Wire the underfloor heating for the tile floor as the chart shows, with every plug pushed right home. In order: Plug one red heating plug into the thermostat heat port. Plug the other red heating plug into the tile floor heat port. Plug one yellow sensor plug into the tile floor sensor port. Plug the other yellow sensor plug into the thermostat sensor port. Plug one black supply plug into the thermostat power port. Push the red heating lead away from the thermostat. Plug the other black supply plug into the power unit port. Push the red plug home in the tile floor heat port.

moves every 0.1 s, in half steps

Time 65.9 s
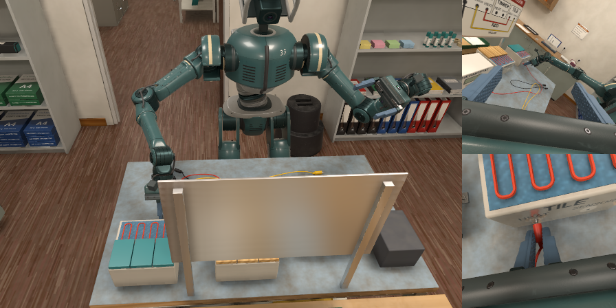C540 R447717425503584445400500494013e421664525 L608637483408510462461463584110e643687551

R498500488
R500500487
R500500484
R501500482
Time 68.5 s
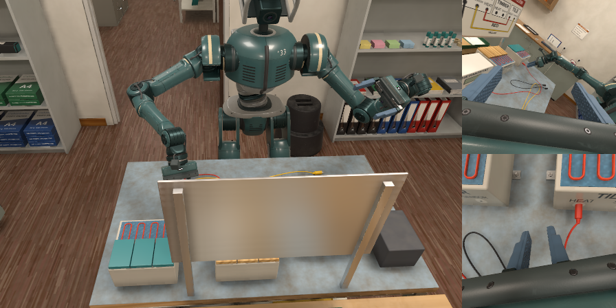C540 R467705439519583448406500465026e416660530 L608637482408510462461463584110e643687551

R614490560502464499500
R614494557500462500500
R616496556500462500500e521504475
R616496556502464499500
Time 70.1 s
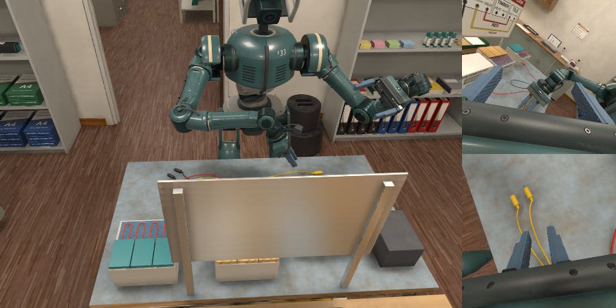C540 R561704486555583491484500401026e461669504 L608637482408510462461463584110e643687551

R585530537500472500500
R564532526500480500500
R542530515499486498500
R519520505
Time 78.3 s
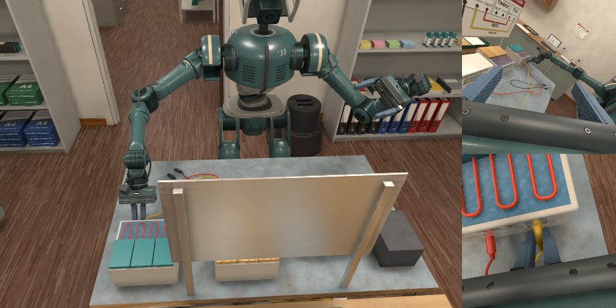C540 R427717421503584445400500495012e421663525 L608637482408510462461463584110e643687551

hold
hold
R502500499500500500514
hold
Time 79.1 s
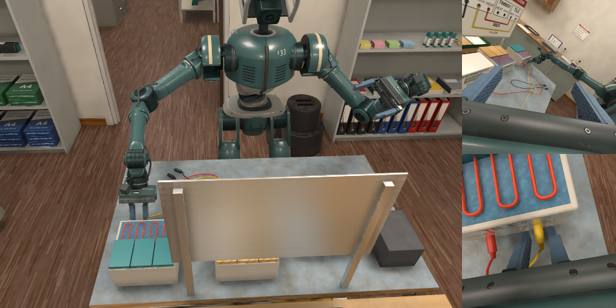C540 R428716422503584445400500495026e420662526 L608638482409510460459461583105e644688551

R497440538494496499500 L505526496516470498460
R494422563494494499500 L506536495522458498460
R492412583494490499500 L508544494527450499460
R492412596493488498500 L509548493529446498460e513514561
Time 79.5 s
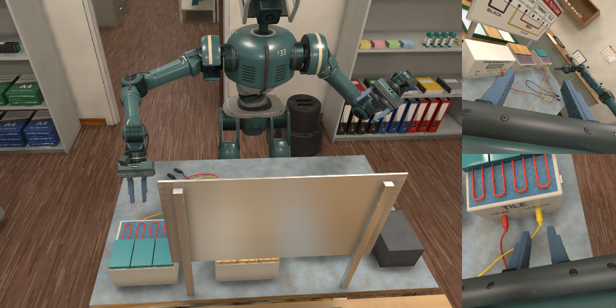C540 R426699437506581441401499489026e409655539 L610646481427521435435450557069e646691563

R491420599492486496500 L512548493530446496460e513506551
R492430590492486496500 L514548492532446498462e515496539
R494442576493486498500 L515548490530446499500
R498458558494488499500 L516550488529446498500
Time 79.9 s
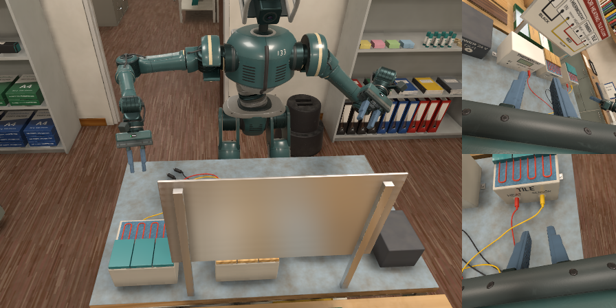C540 R425685455513577437402500480026e400645560 L613656479457539418419443515033e650691572

R499472537497492500500 L517548486530446496500
R500488516499496498500 L519548485532446498500
L518548488532446498500
L518550494530446496500e492488448
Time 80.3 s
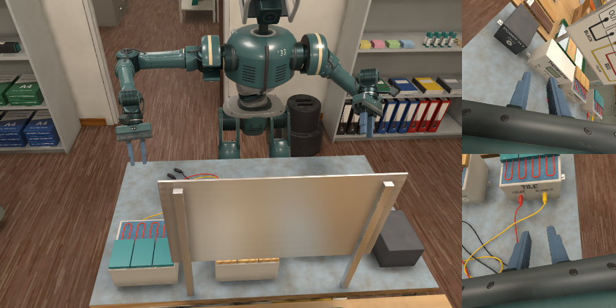C540 R425682458515576437403500477026e399642565 L617667476492558419421447470026e652686568

L514550502529444498500e484494441
L506550513530446499500e492480445
L503550523532446498500e503460449
L505552529530446496500e503456452
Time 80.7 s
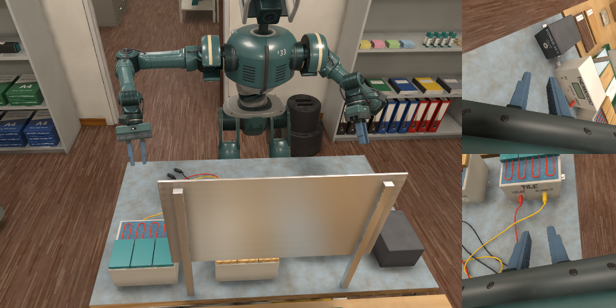C540 R425682458515576437403500477026e399642565 L618677480523574437441459430026e651681556

L504552530529448498500e500458454
L501548524527454499500e509436457
L503542520526458497500e520408461
L508544519527456499500e512400460
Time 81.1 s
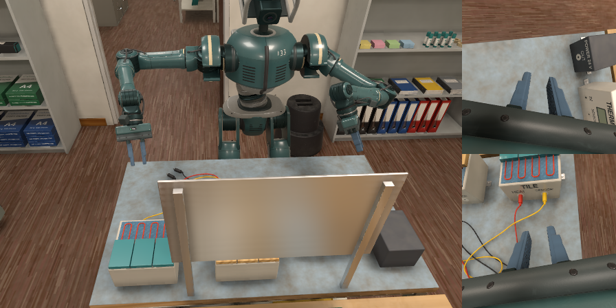C540 R425683458515576437403500477026e399642565 L619687485543583464468476408026e653668547

L509550518527450499500e501410459
L512550516527450499500e489434460
L514548514526454497500e481460464
L513542513522464498500e485474474
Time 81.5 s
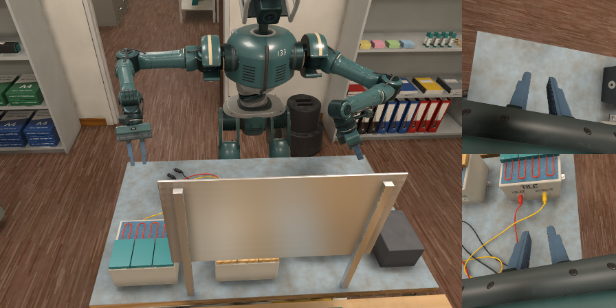C540 R425682458515576437403500477026e399642565 L622697488551586497503495400026e651653539

L512534511514476499500e490482485
L508520507507486499500e498488494
L504508502503494500500e496496495
hold
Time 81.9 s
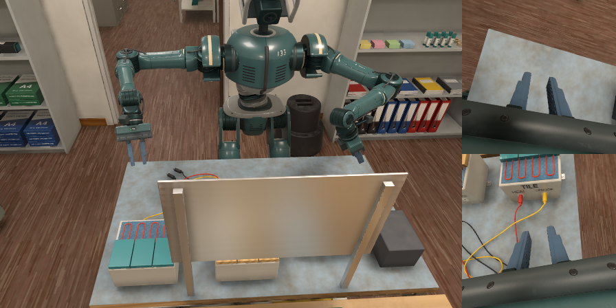C540 R425682458515576437403500477026e399642565 L623701489551586506512500401026e650650537

hold
hold
B500498500
B500494500
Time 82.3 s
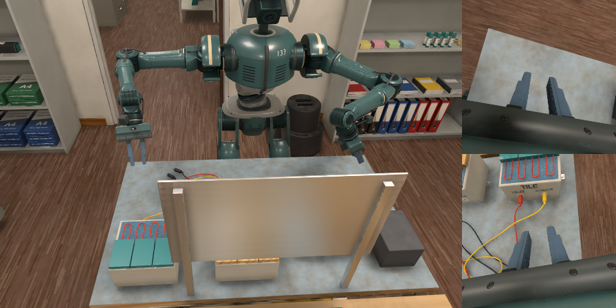C540 R425682458515576437403500477026e399642565 L623701489551586506512500401026e649650537

B501487500
B501481500
B501476500
B500471500
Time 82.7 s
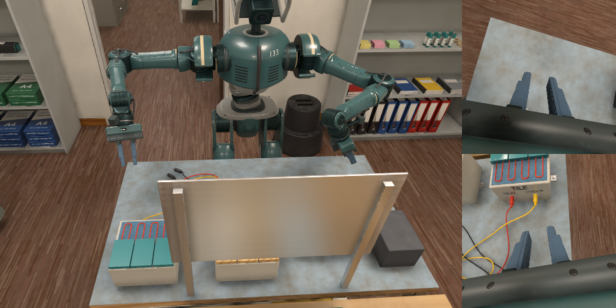C540 R418683457515576437403500477026e392642564 L616701488551586506512500401026e642651536

B501468500
B501466500
B501465500
B501465501
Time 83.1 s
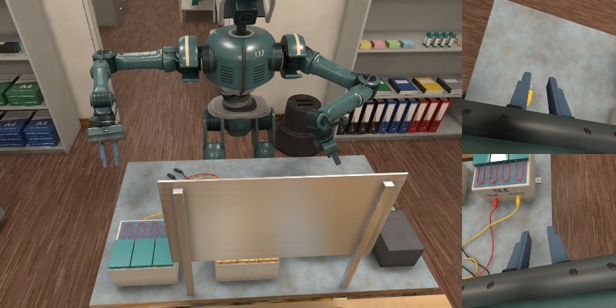C540 R401683455515576437403500477026e377642563 L599701487551586506512500401026e628651534

B501466501
B501469500
B501473500
L500500500 B501478500
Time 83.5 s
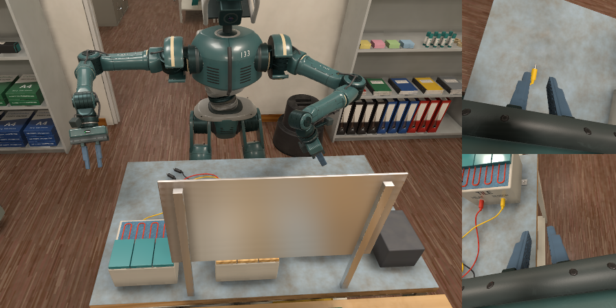C540 R389683453515576437403500477026e364642561 L587701485552586506512500401026e614651533

B500483500
B500489500
hold
hold
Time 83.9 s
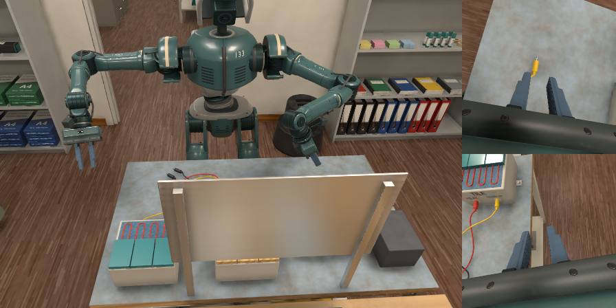C540 R385683453515576437403500477026e359642560 L583701485551586506512500401026e609651532

hold
hold
hold
hold
hold
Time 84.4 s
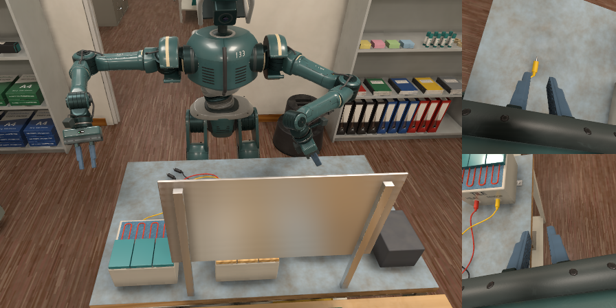C540 R385683453515576437403500477026e359642560 L583701485551586506512500401026e610651532

L508522504e504498505
L517546505500498500500e506500508
L526568507500496500500e507512512
L529576508501494502500e508520514
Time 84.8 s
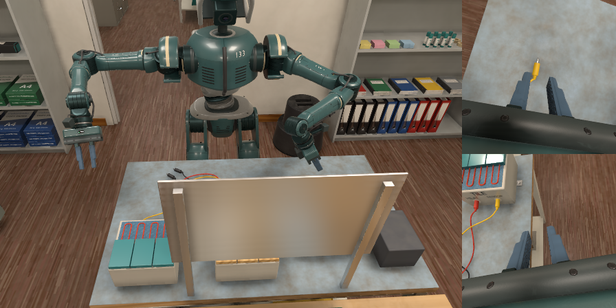C540 R385683453515576437403500477026e359642560 L585707485551586506513500401026e611651534

L530570509
L526558507
L518540504
L510526503
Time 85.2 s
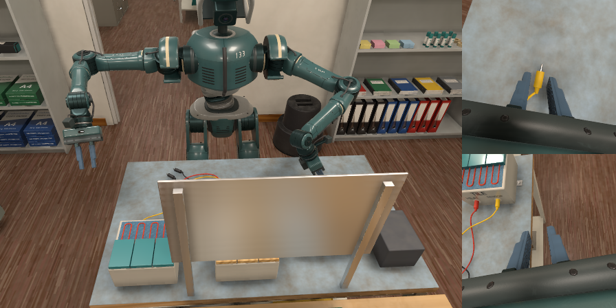C540 R385682453515576437403500477026e359642560 L592722487551586508515501401026e612655536

L503512500
L500504500
hold
hold
L500502500
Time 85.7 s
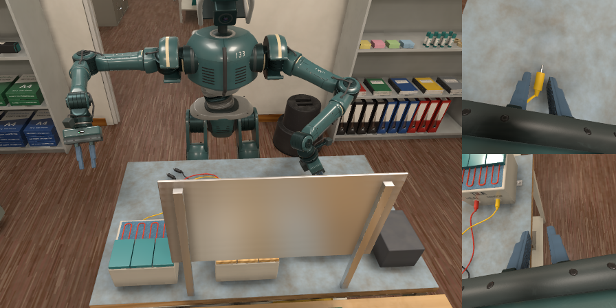C540 R385683453515576437403500477026e359642560 L592724487551586508515500401026e612656536

L500504500
L499508498
L499508498
L500508500
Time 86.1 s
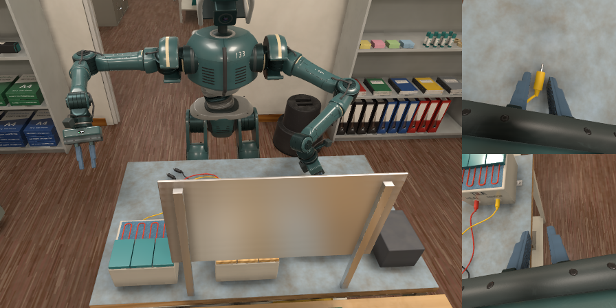C540 R385683453515576437403500477026e359642560 L592725487551586508515500401026e612657536

L500508500
L500508500
L500506500
L500500500
hold
